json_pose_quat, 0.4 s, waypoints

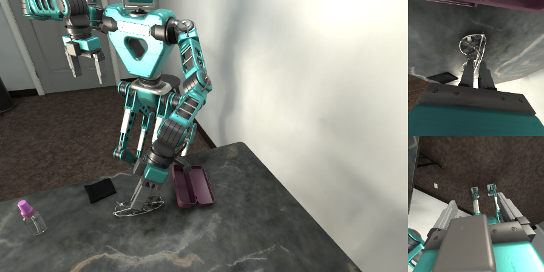R 441 52 221, 0 0 -100, 0 -100 0, 94. L 691 372 28, 51 -25 -82, 77 56 31, 16. Camera 989 631 542, -76 -23 -61, -34 94 7
{"right": {"position": [0.441, 0.052, 0.221], "rotation": [0.000, -1.000, 0.000, 0.000], "gripper": 0.094}, "left": {"position": [0.691, 0.372, 0.028], "rotation": [0.298, 0.467, 0.833, 0.018], "gripper": 0.016}}

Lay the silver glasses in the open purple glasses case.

{"left": {"position": [0.678, 0.383, 0.034], "rotation": [0.153, 0.414, 0.887, 0.137]}}
